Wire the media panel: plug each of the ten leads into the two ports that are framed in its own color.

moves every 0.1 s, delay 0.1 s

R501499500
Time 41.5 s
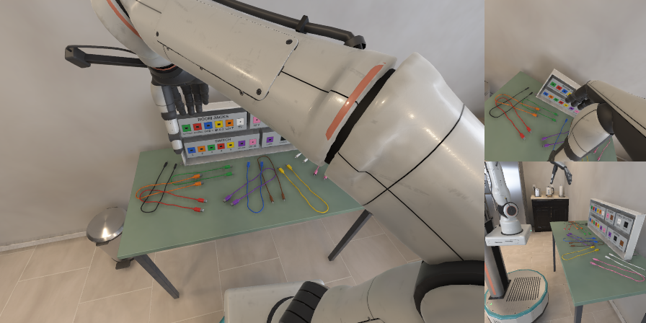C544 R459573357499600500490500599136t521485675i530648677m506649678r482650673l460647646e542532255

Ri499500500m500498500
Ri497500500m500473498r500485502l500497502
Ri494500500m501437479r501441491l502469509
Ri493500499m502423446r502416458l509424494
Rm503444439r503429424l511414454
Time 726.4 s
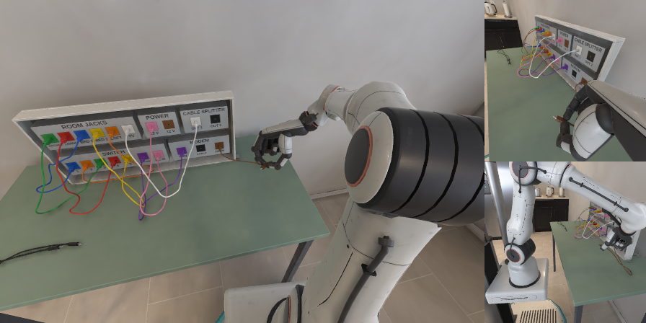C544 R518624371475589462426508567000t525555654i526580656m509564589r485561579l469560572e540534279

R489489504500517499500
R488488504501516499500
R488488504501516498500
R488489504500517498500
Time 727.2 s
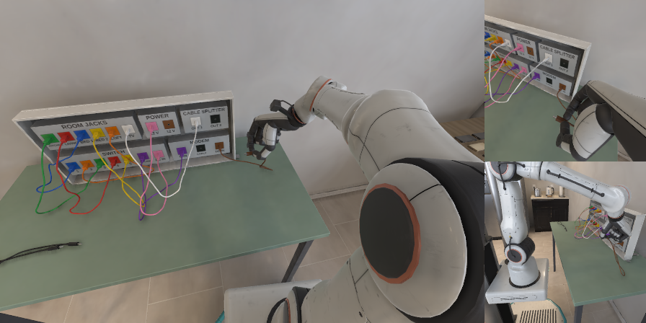C544 R507615376463590477469511594000t525555654i526580656m509564589r485561579l469560572e535532259

R488489504499516499500
R488489504500516499500
R486489503500517499500
R485490502499517499500
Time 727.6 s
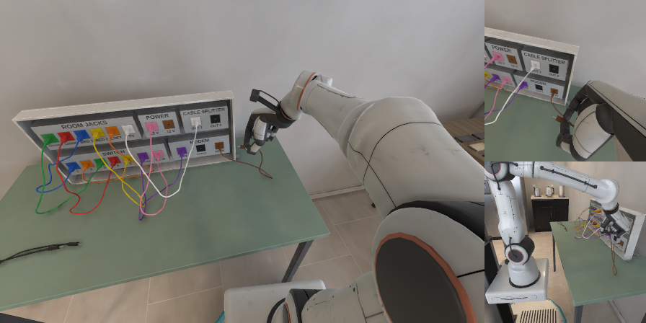C544 R501610379460590486494513599000t525555654i526580656m509564589r485561579l469560572e536532252

R484491502499517499500
R481490502500517499500
R480491500500516500500
R478491499500517500500
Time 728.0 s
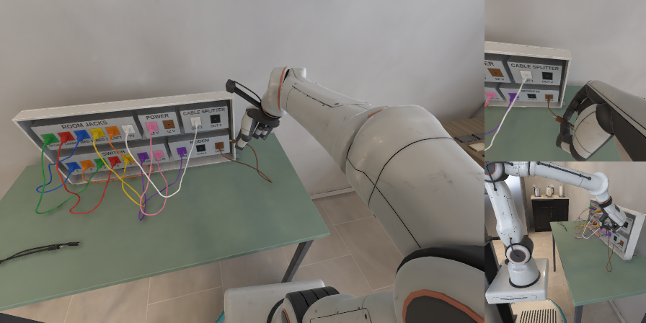C544 R493606380458591495519514597000t525555654i526580656m509564589r485561579l469560572e538533249

R477491499500517500500
R477491499499517500500
R477491499499517500500
R477492499500517500500
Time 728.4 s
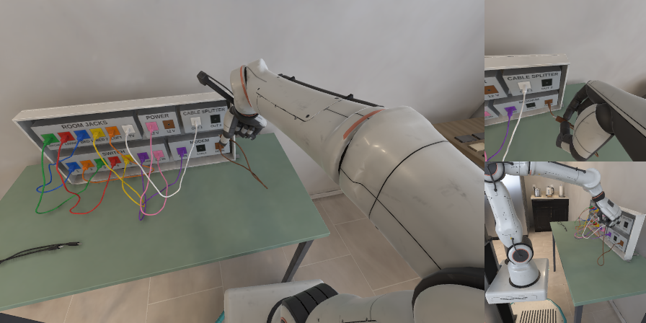C544 R483602380458591505543515589000t525555654i526580656m509564589r485561579l469560572e541533251

R476492499500517500500
R476493499499516501500
R475493499499516501500
R474495498499516500500
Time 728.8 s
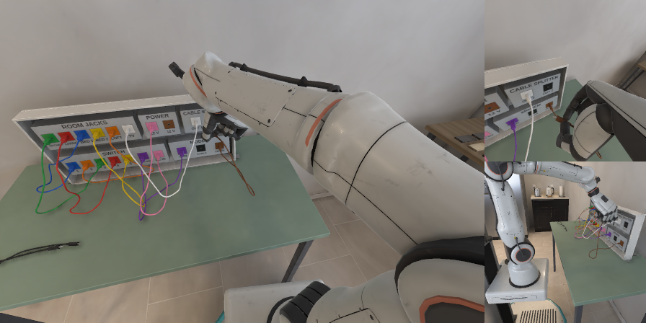C544 R472599380460590516564515575000t525555654i526580656m509564589r485561579l469560572e538532258

R472497497500516500500
R470499496500516501500
R467502495499517501500
R466505495499517501500
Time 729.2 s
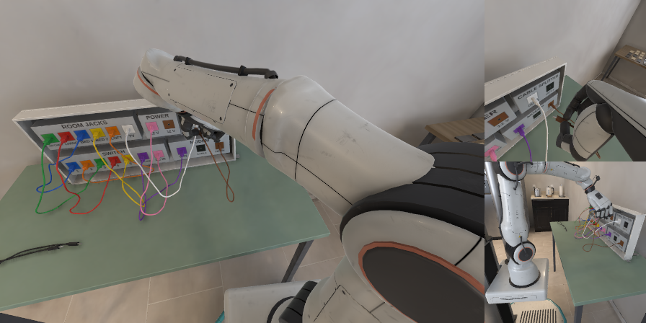C544 R459598379465590526581515556000t525555654i526580656m509564589r485561579l469560572e529532268

R464508496499516501500
R462509498499516501500
R464512505499514501500
R468515513499512501500
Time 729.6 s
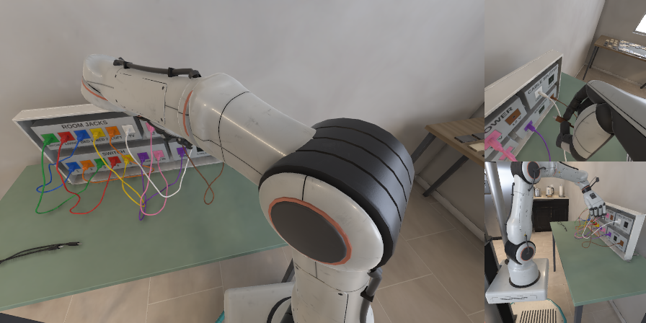C544 R444601378472590533593516534000t525555654i526580656m509564589r485561579l469560572e512537279

R477514519499508501500
R485512522500504501500
R492508519
R496505514500500501500
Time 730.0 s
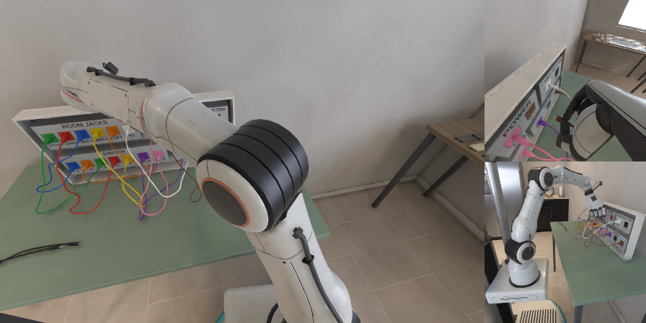C544 R435606385476590536596516523000t525555654i526580656m509564589r485561579l469560572e502543287

R499501507
Rt504520489i505479486m500500499r500501499
Rt503516492i504482489m500501497r500502498l500501498
Rt503512494i503486491r500502497
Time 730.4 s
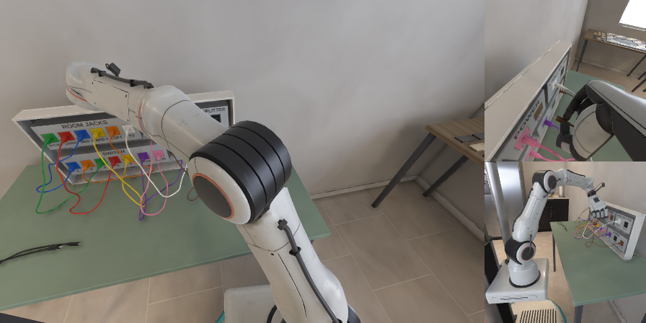C544 R433608389476590536596517523000t525554654i526580656m509565589r485561579l469560572e499545290

Rt502510496i502489493m500500499r500501499l500500499
Rm500499501l501499501
hold
Rt502510495m500499502r500499501
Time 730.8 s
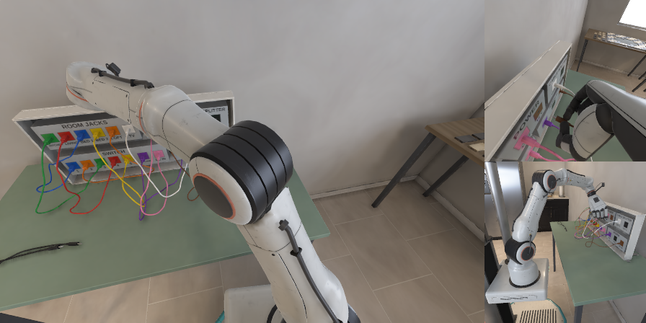C544 R433608389476590536596517523000t525554654i526580656m509564587r486562578l468560571e500545290

hold
hold
R500500506499499500500
R499501512497499500500
R498502515497499500500
